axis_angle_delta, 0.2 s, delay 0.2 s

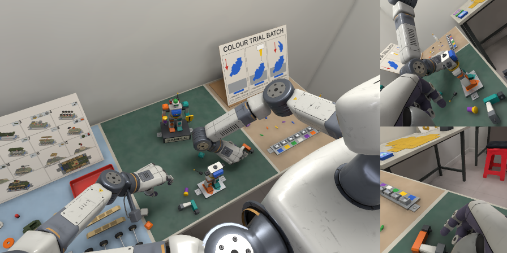R 432 -183 39, 23 -66 -72, -95 -32 -1, 21, tips 15 22 124, 15 72 125, 7 43 74, -10 40 67, -21 39 60. L 383 203 153, 2 -26 -97, -9 96 -26, 27, tips 15 -18 124, 15 -76 125, 7 -44 74, -10 -40 66, -21 -39 59. Base. Camera 40 340 960, 51 -34 -79, -50 -87 5

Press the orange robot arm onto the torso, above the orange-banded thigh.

right position: 0.0 0.1 -1.9; rotation: -0.56 -0.44 -0.70 0.2; gripper: 1.2; thumb: 0.0 0.6 0.0; index: 0.0 -0.6 0.0; middle: 0.0 0.0 0.0; ring: 0.0 0.0 0.0; little: 0.0 0.0 0.0
left position: 0.0 0.0 0.0; rotation: 0.61 0.41 -0.68 0.1; thumb: 0.0 0.0 0.0; index: 0.0 -0.1 0.0; middle: 0.0 0.0 -0.1; little: 0.0 0.0 0.0
base: 0.0 0.0 0.0
